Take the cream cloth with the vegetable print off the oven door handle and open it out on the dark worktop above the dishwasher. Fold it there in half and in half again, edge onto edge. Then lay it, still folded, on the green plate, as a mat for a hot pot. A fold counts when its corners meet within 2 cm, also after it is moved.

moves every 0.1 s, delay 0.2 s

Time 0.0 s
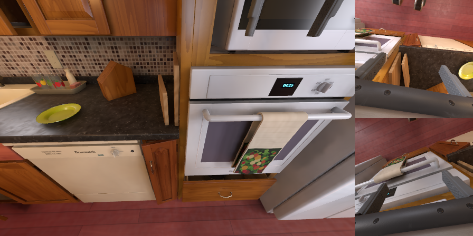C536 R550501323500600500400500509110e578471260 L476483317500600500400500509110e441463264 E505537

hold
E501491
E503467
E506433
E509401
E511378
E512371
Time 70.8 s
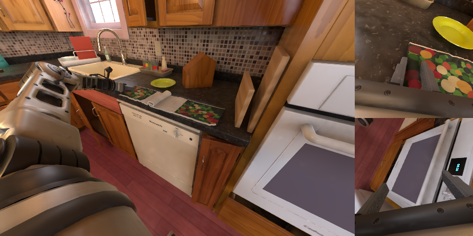C536 R646523208473571565481429568110e605526153 L423575434545545577587493452028e415526326 E539536

L503502498500500500491
L504502498
L504502498500500500495
L503502498
L503502498
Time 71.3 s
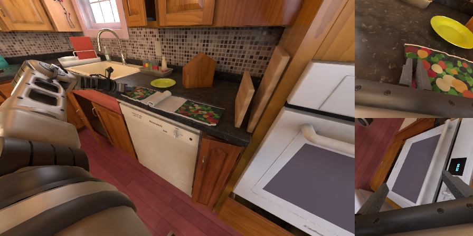C536 R646523208473571565481429568110e605526153 L425574433545545577588494452004e413525325 E539536

hold
hold
hold
L500499499
L501496499
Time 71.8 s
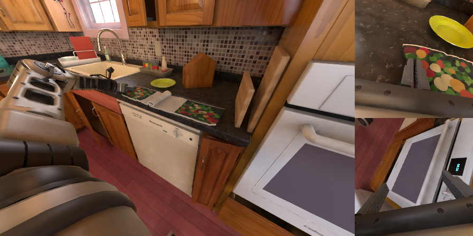C536 R646523208473571565481429568110e605526153 L426574433545545577588494452004e412525324 E539536

L501490499500500501500
L502484499501501502500
L504477499501501502500
L504473499501501502500
L505469499501500502500
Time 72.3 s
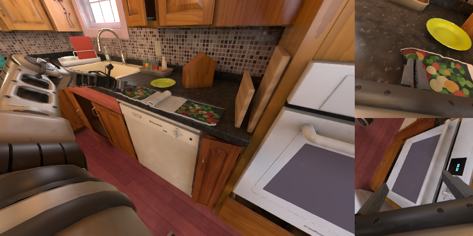C536 R646523208473571565481429568110e605526153 L427568432545546577587496451004e411520322 E539536

L505467499501499502500
L505468499501499502500
L504472500501499502500
L503479500
L502486500501500501500
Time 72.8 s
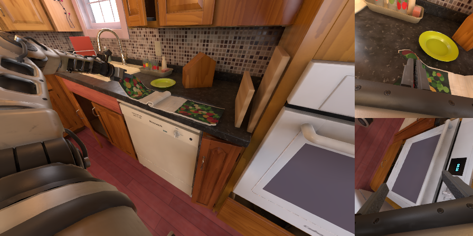C536 R646523208473571565481430568110e605526153 L429551432543546578588499452004e412509319 E539536

hold
hold
L500500500
hold
hold
R500496500e500496500 L500496500e503493501
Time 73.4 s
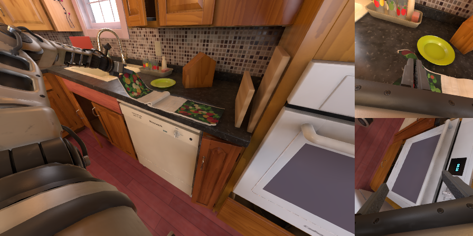C536 R646523208473571565481429568110e605526153 L430548432542546578588500452004e412507318 E539536

R500488500e500488500 L500489500e503486501
R500480500e500481501 L501480500e501481500
R500475500e501477502 L500475500e501478500
R500477500e501478501 L500477500e501478500
R500480500e500480500 L500481500e500480500
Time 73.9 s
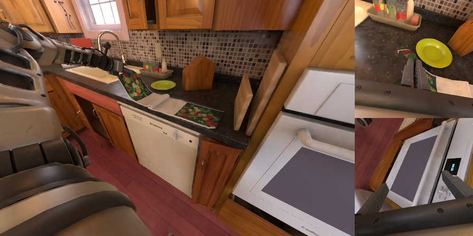C536 R646521208473571565481429568110e605525154 L430546432542546578588500452004e413505318 E539536

R500481500e500481499 L500481500e499481500
R500480500e500480500 L500479500e500480500
R500481500e500481500 L500480500e500481500
R500482500e500482500 L500482500e500482500
R500484500e500483499 L500484501e499483501
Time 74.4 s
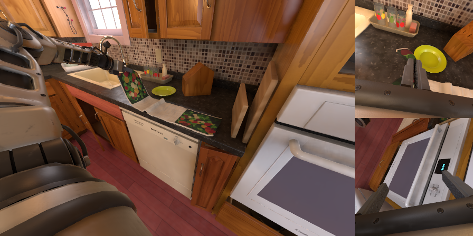C536 R646521208473571565481429568110e605525154 L430546432542546578588500452004e413505318 E539536

R500488500e499486497 L500488500e499485501
Le499492501
L500500500
hold
hold
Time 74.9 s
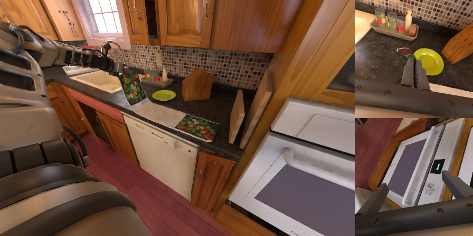C536 R646523208473571565481430568110e605526153 L430548432542546578588500452004e413506319 E539536

hold
hold
hold
hold
hold
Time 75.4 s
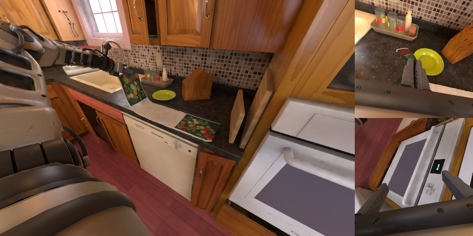C536 R646523208473571565481430568110e605526153 L430548432542546578588500452004e413506319 E539536

hold
hold
hold
hold
hold
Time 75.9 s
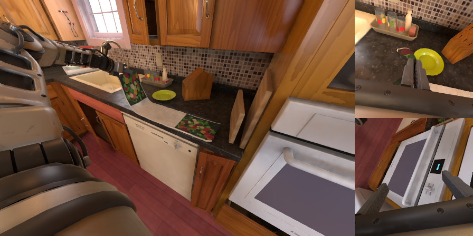C536 R646523208473571565481430568110e605526153 L430548432542546578588500452004e413506319 E539536

hold
hold
hold
L500495500
L500488500500499500500
L500479501500498500500
